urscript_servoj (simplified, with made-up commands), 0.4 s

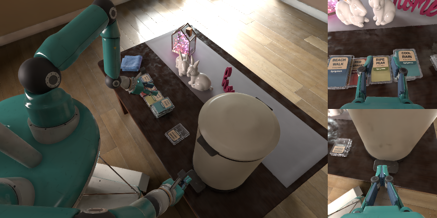R joints -9 82 98 147 35 -19, 523 103 118, 42 64 -64, 84 -55 0, 0. L joints 77 61 125 151 69 -21, 275 538 104, 62 45 -64, 59 -80 0, 46. Torso joints 539. Camera 532 -143 932, -17 56 -81, 97 22 -5
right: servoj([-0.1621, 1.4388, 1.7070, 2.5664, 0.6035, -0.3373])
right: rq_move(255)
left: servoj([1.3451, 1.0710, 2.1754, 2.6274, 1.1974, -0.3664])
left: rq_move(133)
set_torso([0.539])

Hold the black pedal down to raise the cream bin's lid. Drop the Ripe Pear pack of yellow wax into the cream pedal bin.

right: servoj([-0.1687, 1.5992, 1.4516, 2.4888, 0.5259, -0.2368])
left: servoj([1.2725, 1.1731, 1.9187, 2.6756, 1.0645, -0.2913])
left: rq_move(177)
